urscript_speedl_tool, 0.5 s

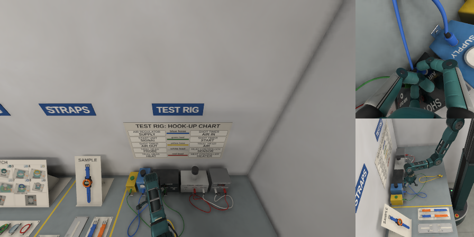R -141 835 375, -5 90 44, -9 -44 89, 22, tips 0 30 106, 12 7 136, -12 7 136. Base. Head 0 33. Camera 1668, 0 55 84, 100 0 0

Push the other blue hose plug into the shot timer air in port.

speedl(in_tool([-0.001, 0.011, 0.003, 0.01, 0.00, 0.00]), a=5)
rq_move(244)
set_thumb([0.000, 0.000, 0.000])
set_index([0.000, 0.000, 0.000])
set_middle([0.000, 0.000, 0.000])
set_base([0.000, 0.000, 0.000])
set_head([0.00, 0.00])
